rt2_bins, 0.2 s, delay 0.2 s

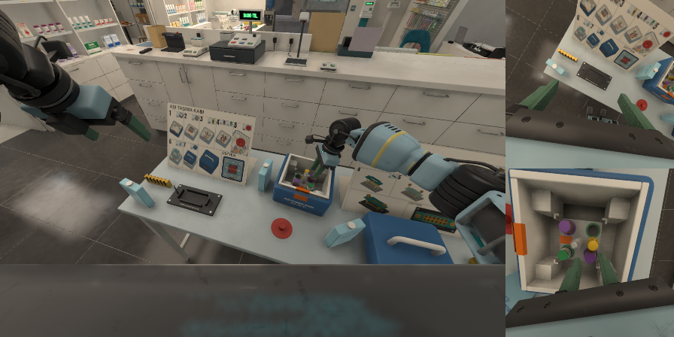R 558 -255 106, 2 19 -98, 100 -6 1, 32. L 405 299 397, 42 0 -91, -1 -100 0, 110. Base. Head 0 47. Camera 94 0 620, 68 0 -73, 0 -100 0

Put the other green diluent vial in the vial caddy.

0 110 114 152 129 128 106 133 128 128 128 128 128 128 0 128 128 128 128 128
